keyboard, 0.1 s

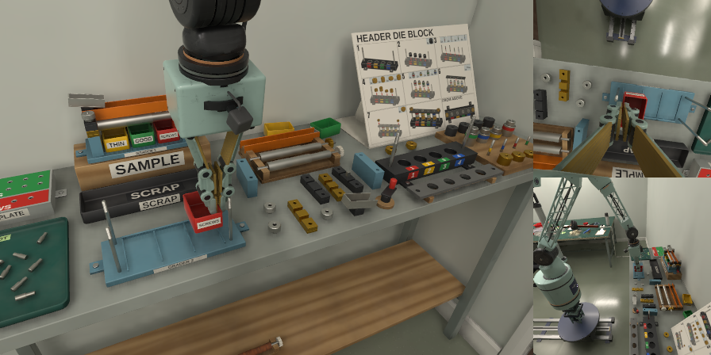R -78 385 506, -6 99 12, -91 0 -41, 1. Base. Camera 472, 2 56 83, 100 -3 0

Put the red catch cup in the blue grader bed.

> f1 x1
